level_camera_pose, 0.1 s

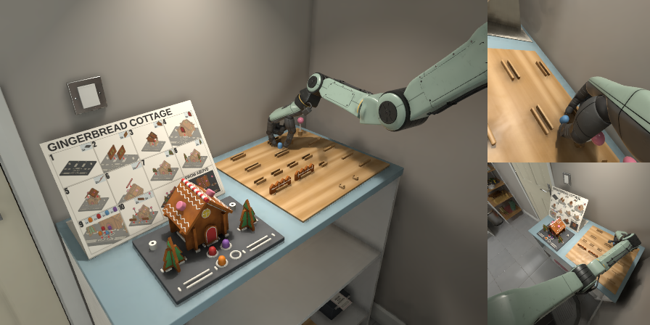R 113 599 1181, -3 100 2, -90 -4 44, 14, tips 19 33 149, 21 79 150, 8 53 90, -13 49 79. Camera 631, -2 50 87, 100 4 0
R528650545497600502410496544014t500500500i500500500m500500500r500500500

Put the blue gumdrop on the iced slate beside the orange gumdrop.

R528650545497600502410496544008t500505500i500495500m500499500
